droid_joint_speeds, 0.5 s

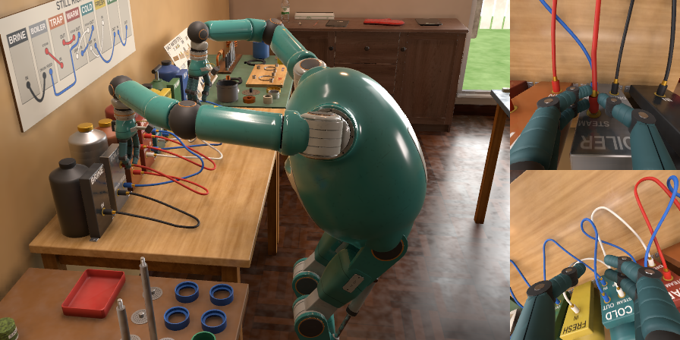R joints 108 96 -70 109 105 -94 -20, 460 -355 219, 4 -2 -100, 49 87 0, 26, tips 0 -22 146, 12 21 147, -12 21 146. L joints 117 23 -74 47 91 -92 -47, 628 -6 138, 4 1 -100, 9 100 1, 7, tips 0 12 144, 12 -11 146, -12 -14 146. Torso joints 407. Base. Camera 161 1375 821, 6 -89 -45, -100 -5 -2

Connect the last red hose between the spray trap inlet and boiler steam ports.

[0.00, -0.01, 0.00, -0.01, 0.00, 0.00, 0.00, 0.79, 0.000, 0.000, 0.000, 0.000, 0.000, 0.000, 0.000, 0.000, 0.000, 0.01, -0.06, 0.00, -0.15, -0.04, 0.04, -0.09, 1.00, 0.000, 0.000, 0.000, 0.000, 0.000, 0.000, 0.000, 0.000, -0.002, 0.000, -0.001, 0.000, 0.000]
